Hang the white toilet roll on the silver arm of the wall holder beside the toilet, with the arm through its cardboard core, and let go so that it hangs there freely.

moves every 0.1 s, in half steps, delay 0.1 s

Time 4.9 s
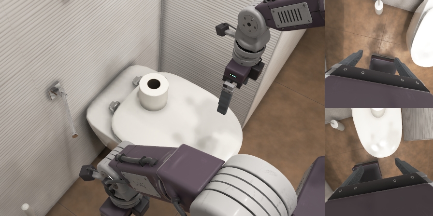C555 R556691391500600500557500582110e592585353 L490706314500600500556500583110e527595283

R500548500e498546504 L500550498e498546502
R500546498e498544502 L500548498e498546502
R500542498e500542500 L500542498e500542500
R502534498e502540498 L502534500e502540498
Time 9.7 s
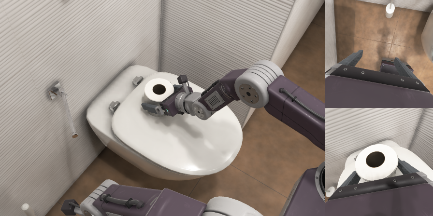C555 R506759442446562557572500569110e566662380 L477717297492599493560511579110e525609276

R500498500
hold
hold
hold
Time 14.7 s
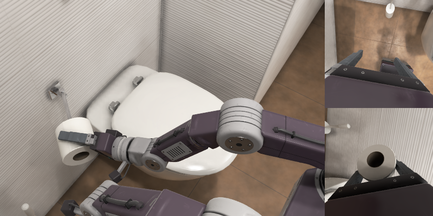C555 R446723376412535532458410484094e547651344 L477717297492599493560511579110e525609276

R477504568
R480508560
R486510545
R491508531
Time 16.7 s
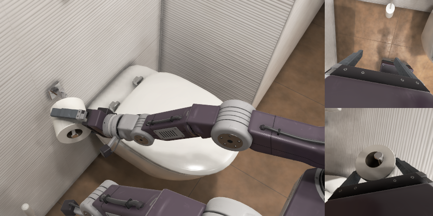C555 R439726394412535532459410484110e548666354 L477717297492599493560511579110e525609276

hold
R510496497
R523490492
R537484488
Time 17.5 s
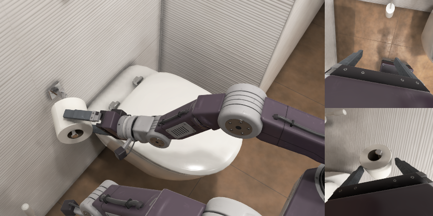C555 R451721390412535532459410484110e550651353 L477717297492599492560511579110e525609276

R567474476
R560476478
R552478481
R542482486
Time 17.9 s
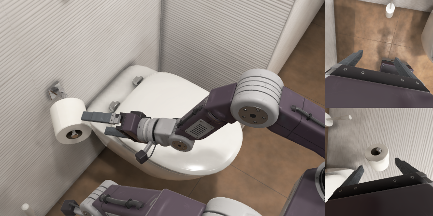C555 R464716385412535532459410484110e553638352 L477717297492599493560511579110e525609276

R533486489
R521490492
R510494497
hold
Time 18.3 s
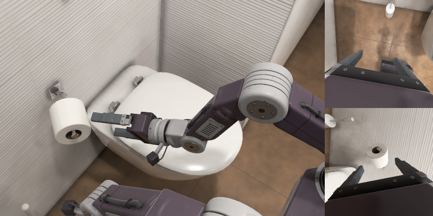C555 R470713382412535532458410484110e556632351 L477717297492599493560511579110e525609276

hold
hold
hold
hold
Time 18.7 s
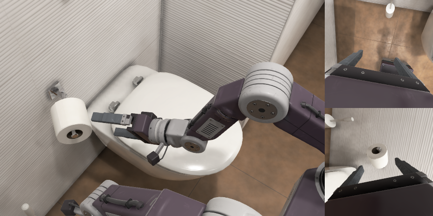C555 R470713383412535532458410484110e556632351 L477717297492599493560511579110e525609276

hold
hold
hold
hold
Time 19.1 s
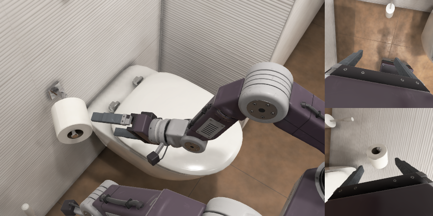C555 R470713383412535532458410484110e556632351 L477717297492599493560511579110e525609276

hold
hold
hold
hold
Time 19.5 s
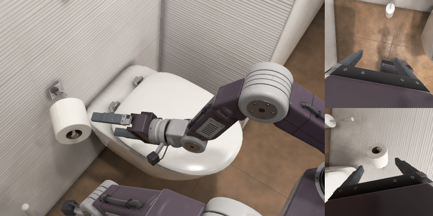C555 R470713383412535532458410484110e556632351 L477717297492599493560511579110e525609276

hold
hold
hold
hold
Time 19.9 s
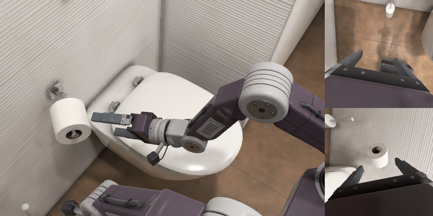C555 R470713383412535532458410484110e556632351 L477717297492599493560511579110e525609276

hold
hold
hold
hold
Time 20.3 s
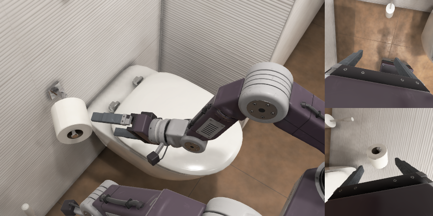C555 R470713383412535532458410484110e556632351 L477717297492599493560511579110e525609276

hold
hold
hold
hold
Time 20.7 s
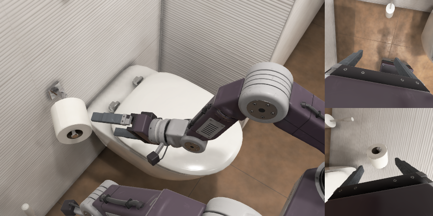C555 R470713383412535532458410484110e556632351 L477717297492599493560511579110e525609276

hold
hold
hold
hold
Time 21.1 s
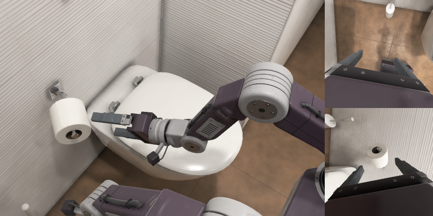C555 R470713383412535532458410484110e556632351 L477717297492599493560511579110e525609276

hold
hold
hold
hold
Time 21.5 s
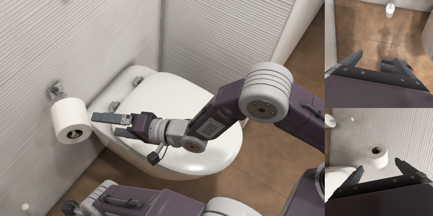C555 R470713383412535532458410484110e556632351 L477717297492599493560511579110e525609276

hold
hold
hold
hold
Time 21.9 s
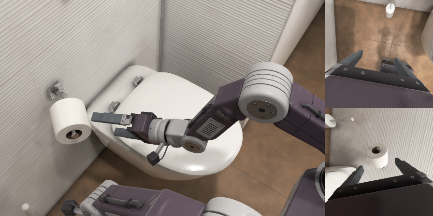C555 R470713383412535532458410484110e556632351 L477717297492599493560511579110e525609276

done
